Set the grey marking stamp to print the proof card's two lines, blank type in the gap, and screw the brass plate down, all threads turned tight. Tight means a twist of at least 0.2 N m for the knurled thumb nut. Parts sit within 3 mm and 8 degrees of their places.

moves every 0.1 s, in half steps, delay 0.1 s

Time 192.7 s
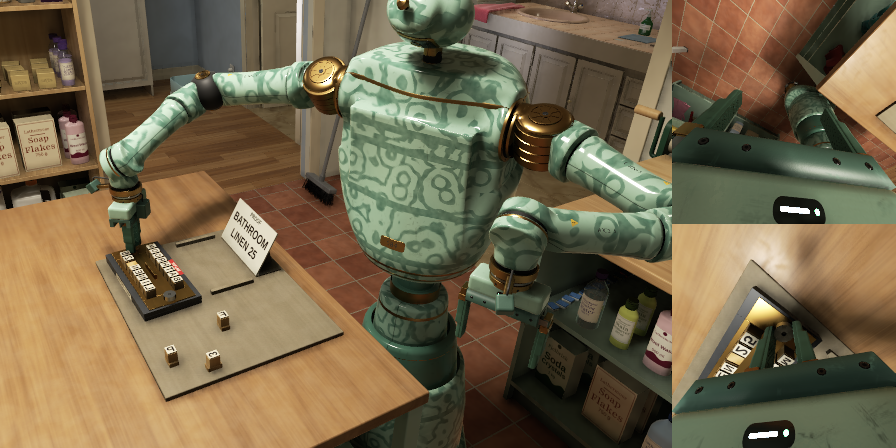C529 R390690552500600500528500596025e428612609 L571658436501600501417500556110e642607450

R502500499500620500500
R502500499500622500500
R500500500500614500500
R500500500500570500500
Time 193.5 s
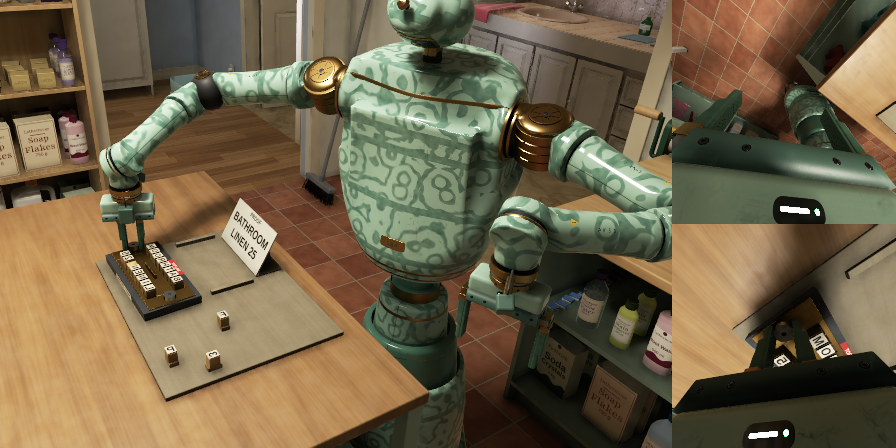C529 R390690552500600500598500519025e428612609 L571658436501600501417500556110e642607450

R502500499500500500507
hold
hold
R501498502500492500500
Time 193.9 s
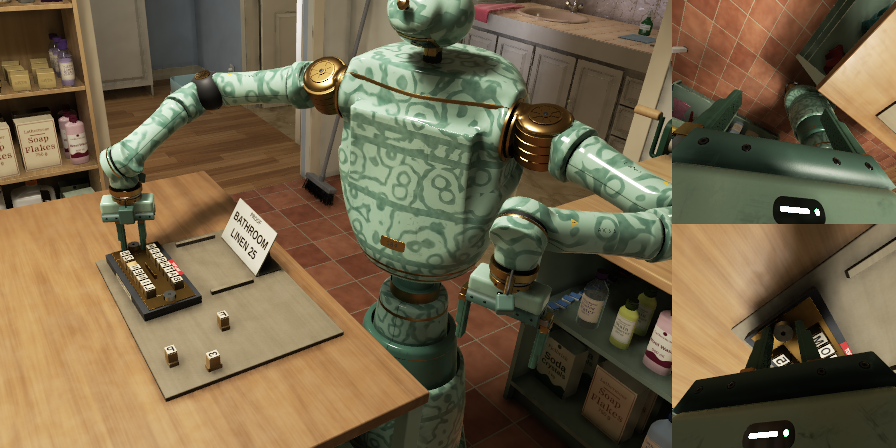C529 R391690552500600500598500519032e428612609 L571658436501600501417500556110e642607450

R499498503500450500500
R499500503500406500500
R501500502500386500500e497496497
R500500500500382500500
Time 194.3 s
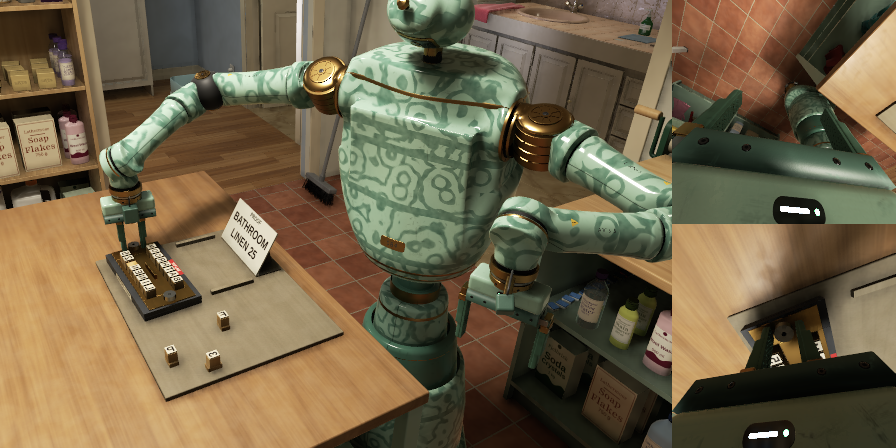C529 R391690552500600500579500561032e428612609 L571658436501600501417500556110e642607450

R500498500499380498500
R502498499499382498500
R501500502500380500500
R500500500500378500500
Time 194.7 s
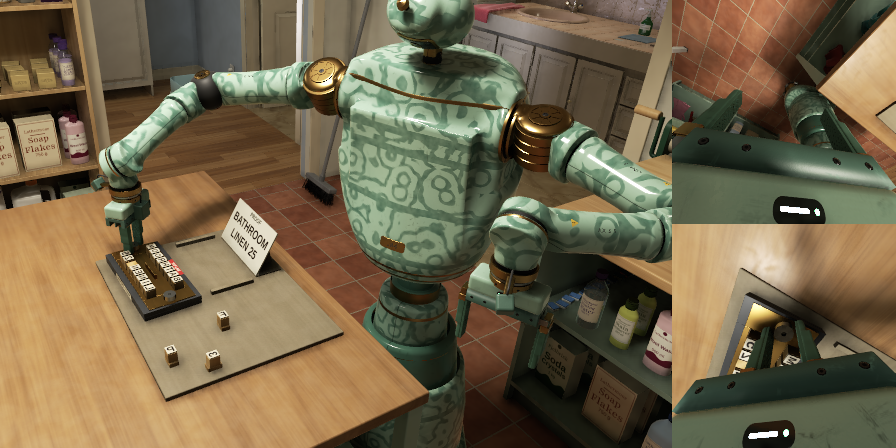C529 R391690552500600500503500600032e428612609 L571658436501600501417500556110e642608450

R500500500500382500500
R500500500500380500500
R501498502500380500500
R501498502500380500500
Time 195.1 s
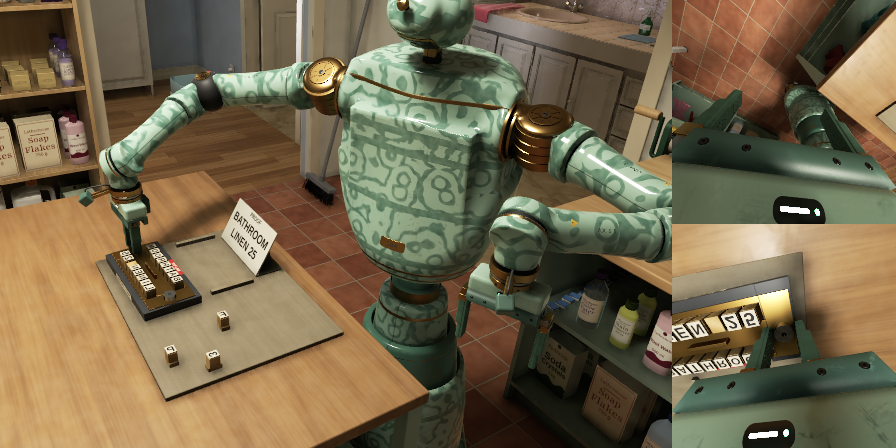C529 R390690552500600500424500565032e428613609 L571658436501600501417500556110e642608450

R501500502500382500500
R500500500500380500500
R500500500500380500500
R500498500500380500500
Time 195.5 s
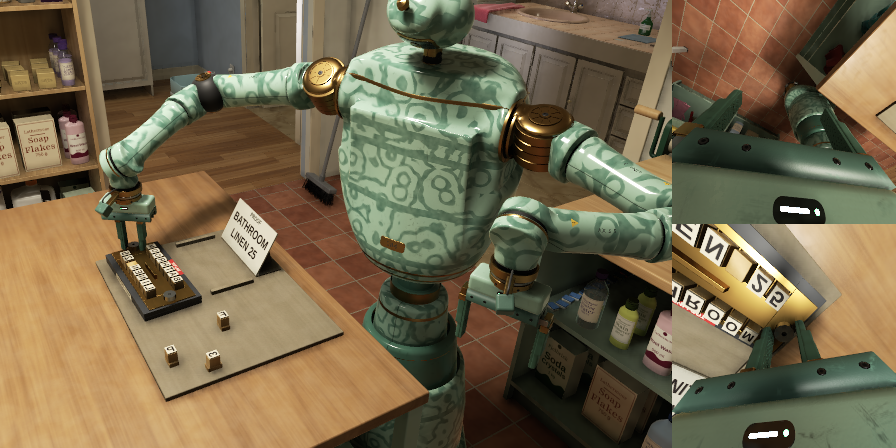C529 R391690552500600500402500482032e428614610 L571658436501600501417500556110e642608450

R500498500500382500500
R501500502499380498500e500496500
R501500502499380498500
R500498500498380501500
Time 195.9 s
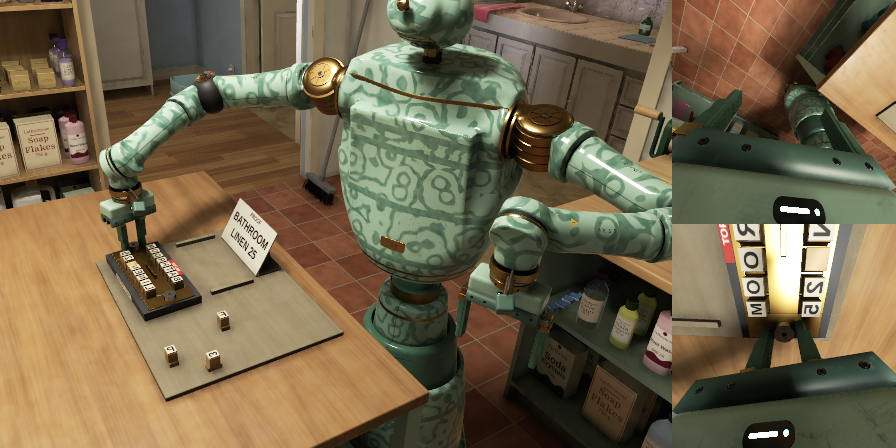C529 R390690552500600500451500413032e428613609 L571658436501600501417500556110e642607450

R500500500498380501500
R501500502500382500500
R501498502500380500500
R500498500500380500500
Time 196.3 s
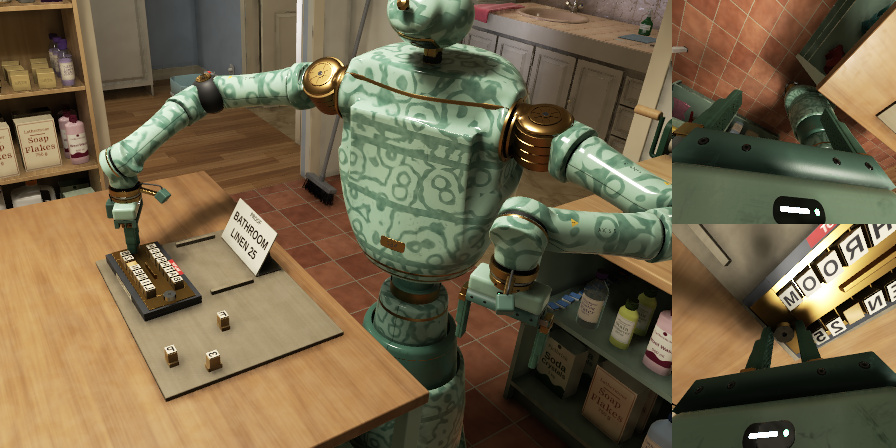C529 R391690552500600500537500407032e429614610 L571658436501600501417500556110e642607450

R500500500498382501500
R502500499499388498480
R500498500500430500500
R500500500500474500500
